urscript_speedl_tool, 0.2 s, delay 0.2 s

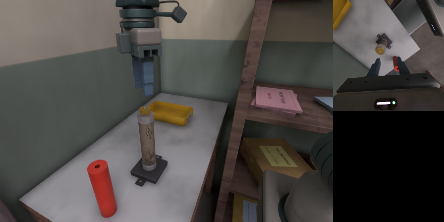R -55 128 374, 0 100 0, 46 0 -89, 46. Camera 424, -1 46 89, 100 1 0

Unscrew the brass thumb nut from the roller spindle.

speedl(in_tool([0.003, -0.029, 0.054, 0.02, -0.02, 0.58]), a=5)
rq_move(148)
